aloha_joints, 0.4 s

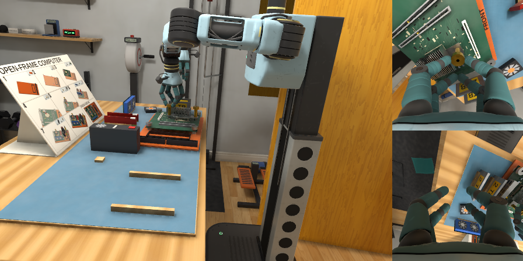R joints 109 79 -109 121 -87 87 111, 399 -322 168, 0 1 -100, -34 94 1, 30, tips 19 -23 131, 19 23 131, -19 23 131, -19 -23 131. L joints 94 3 -106 86 99 -71 -132, 411 -82 100, -4 -8 -100, 85 -53 0, 20, tips 19 19 131, 19 -18 131, -19 -7 128, -19 7 128. Torso joints 746. Base. Camera 289 1030 396, 1 -94 -35, -100 -4 6
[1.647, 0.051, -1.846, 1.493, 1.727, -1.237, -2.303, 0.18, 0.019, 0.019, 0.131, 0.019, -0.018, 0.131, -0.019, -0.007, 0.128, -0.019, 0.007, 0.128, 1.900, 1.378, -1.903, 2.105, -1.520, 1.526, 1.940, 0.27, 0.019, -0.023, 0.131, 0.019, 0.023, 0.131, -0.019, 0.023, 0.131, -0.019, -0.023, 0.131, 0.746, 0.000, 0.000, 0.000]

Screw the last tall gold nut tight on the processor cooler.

[1.631, 0.054, -1.828, 1.488, 1.725, -1.268, -2.540, 0.25, 0.019, 0.022, 0.131, 0.019, -0.022, 0.131, -0.019, -0.012, 0.128, -0.019, 0.013, 0.128, 1.899, 1.377, -1.904, 2.103, -1.520, 1.525, 1.940, 0.27, 0.019, -0.023, 0.131, 0.019, 0.023, 0.131, -0.019, 0.023, 0.131, -0.019, -0.023, 0.131, 0.746, 0.000, 0.000, 0.000]
